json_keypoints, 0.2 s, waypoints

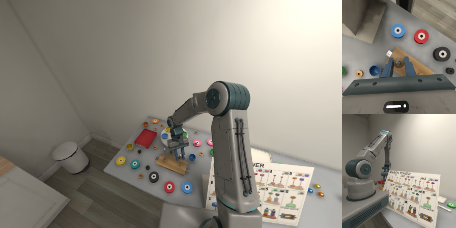R 404 162 110, -42 -20 -89, -43 90 0, 27. Base. Camera 7 162 780, 75 10 -65, 13 -99 0
{"arm": {"points": [454.5, 185.5, 216.1, 414.1, 140.4, 109.9, 394.1, 182.7, 109.9]}, "base": [0.0, 0.0, 0.000]}

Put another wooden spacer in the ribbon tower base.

{"arm": {"points": [454.2, 185.5, 172.2, 408.4, 152.6, 65.8, 399.8, 170.7, 65.8]}}
